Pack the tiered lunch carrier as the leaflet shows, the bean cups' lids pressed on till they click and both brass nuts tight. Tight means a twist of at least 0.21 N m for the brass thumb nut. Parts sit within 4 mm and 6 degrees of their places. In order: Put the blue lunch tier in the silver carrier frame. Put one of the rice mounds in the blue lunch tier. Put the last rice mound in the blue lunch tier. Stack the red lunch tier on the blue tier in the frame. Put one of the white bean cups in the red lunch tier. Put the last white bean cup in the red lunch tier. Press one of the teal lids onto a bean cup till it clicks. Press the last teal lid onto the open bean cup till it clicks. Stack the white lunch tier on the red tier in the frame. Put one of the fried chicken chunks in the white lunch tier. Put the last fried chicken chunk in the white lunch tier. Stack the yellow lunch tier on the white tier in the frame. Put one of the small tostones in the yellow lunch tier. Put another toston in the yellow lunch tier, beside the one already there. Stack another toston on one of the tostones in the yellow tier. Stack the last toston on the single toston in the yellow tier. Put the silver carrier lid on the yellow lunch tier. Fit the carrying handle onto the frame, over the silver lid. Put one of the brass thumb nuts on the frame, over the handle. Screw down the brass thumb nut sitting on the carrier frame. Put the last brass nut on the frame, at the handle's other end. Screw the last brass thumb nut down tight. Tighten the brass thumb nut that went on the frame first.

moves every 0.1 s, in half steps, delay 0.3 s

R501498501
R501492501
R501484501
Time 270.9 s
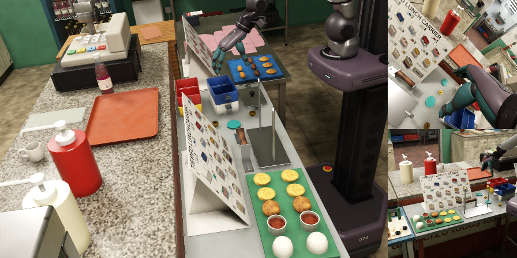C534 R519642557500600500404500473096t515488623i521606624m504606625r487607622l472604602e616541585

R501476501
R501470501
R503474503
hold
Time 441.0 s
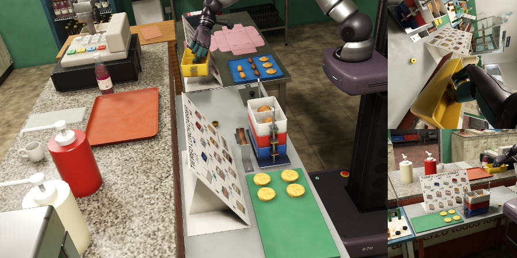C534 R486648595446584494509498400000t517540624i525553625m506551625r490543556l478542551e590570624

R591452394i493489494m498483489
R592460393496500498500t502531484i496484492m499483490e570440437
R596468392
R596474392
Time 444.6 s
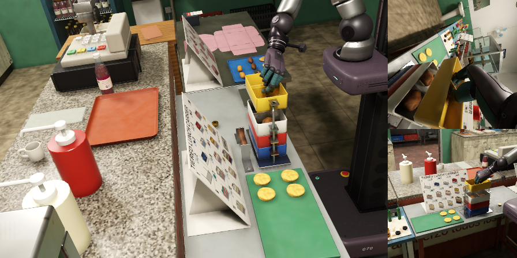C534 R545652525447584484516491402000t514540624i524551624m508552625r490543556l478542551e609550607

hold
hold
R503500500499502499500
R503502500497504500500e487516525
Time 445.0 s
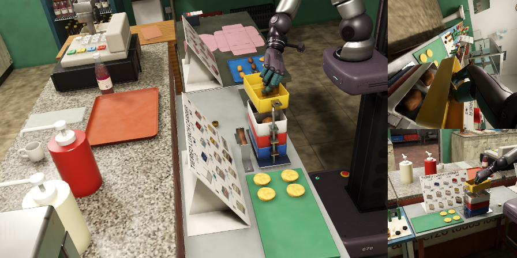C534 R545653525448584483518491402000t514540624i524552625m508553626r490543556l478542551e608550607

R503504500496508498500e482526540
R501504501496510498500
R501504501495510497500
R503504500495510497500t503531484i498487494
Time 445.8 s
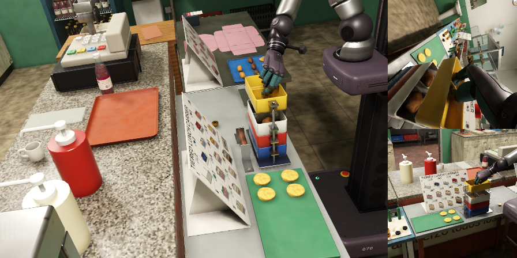C534 R545654525449584484511488401000t514540624i522552625m508553626r490543556l478542551e605555615

R503520500e459562553
R503520500e465552539
R503514500m499482489e478534523
R503514500e485522513
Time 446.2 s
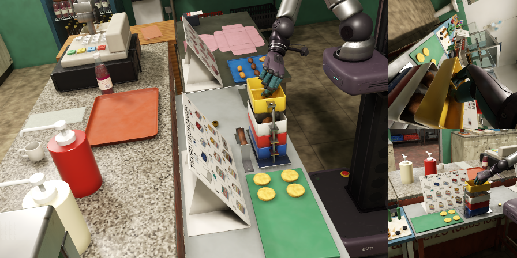C534 R545656525449584484506485401000t514540624i522552625m506552625r490543556l478542551e600562623

Re490514507
Re491512505
Re490510504
Re490510504
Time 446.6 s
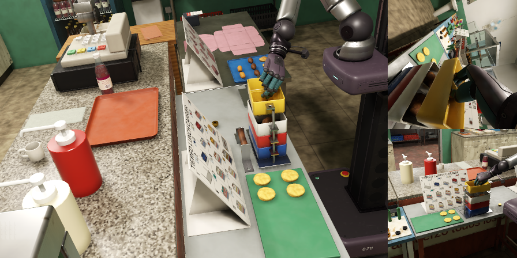C534 R545657525448584484506485401000t512541623i522552625m505553625r490543556l478542551e597568628

Rt508530484e490510504
Re491510502
Re491510502
Re491510502
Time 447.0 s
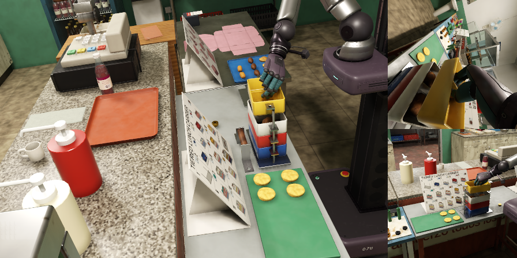C534 R545657525448584484506485401000t511541623i522552625m505553625r490543556l478542551e596568628

Re491510502
Re491510502
Re491510502
Re491510502
Rt509530485i498486494e490510504
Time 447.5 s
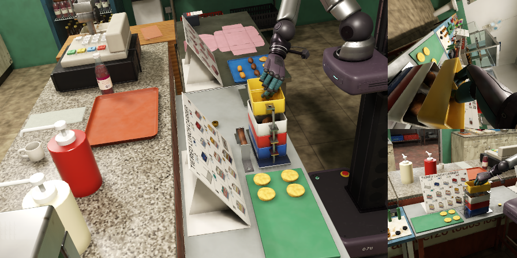C534 R545657525448584484506485401000t512541623i522552625m505553625r490543556l478542551e597568628

Re490510504
Re490510504
Ri499484493e491510502
Re491510502
Rt510530485i501483492e493510504
Ri502481491e493508504
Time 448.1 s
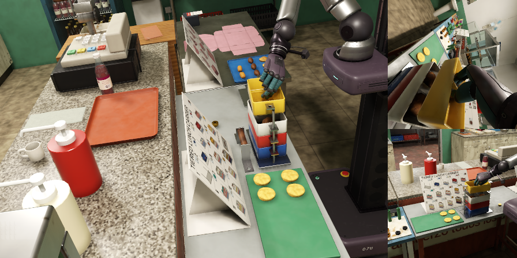C534 R545657525448584484506485401000t512541623i520553625m505553625r490543556l478542551e596568628

R500502500e499500499
R503492500i499485493e513482488
R504482502i497488494e525468477
R506474500e538458471
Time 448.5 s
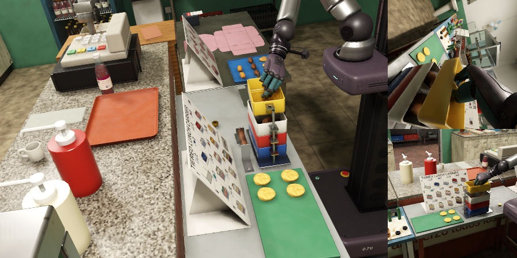C534 R545657525448584484506485401000t512541623i521552625m505553625r490543556l478542551e597568628

R504472499i499485493e533460471
R503480500e522474480
Ri496486493e510488491
hold
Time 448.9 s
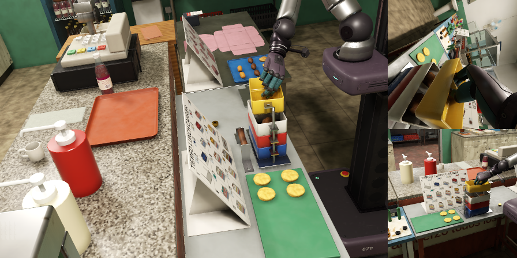C534 R546656525449584484506485401000t514541623i523554625m505553625r490543556l478542551e600564625

hold
Rt505529485i497484493
Ri497482492
hold
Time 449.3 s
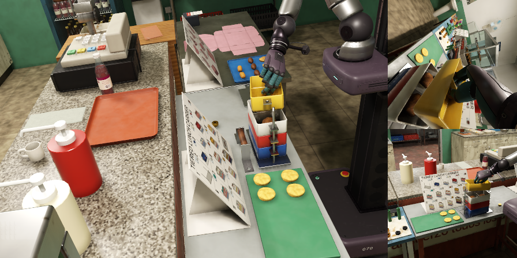C534 R546653524449584484506485401000t515541623i523554625m505552625r490543556l478542551e602561623

Ri494487494
Ri493491496
Ri493489496
R504500502i494485493
